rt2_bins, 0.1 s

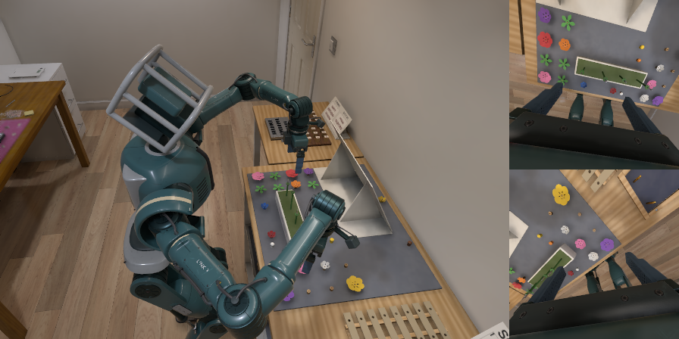R 423 -280 239, -2 12 -99, -50 -86 -10, 110. L 455 82 277, 0 0 -100, 0 -100 0, 110. Base. Camera 174 -807 1000, 12 76 -64, 99 -14 2

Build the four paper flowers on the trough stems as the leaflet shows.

0 129 129 129 123 127 129 0 128 128 128 128 128 128 0 128 128 128
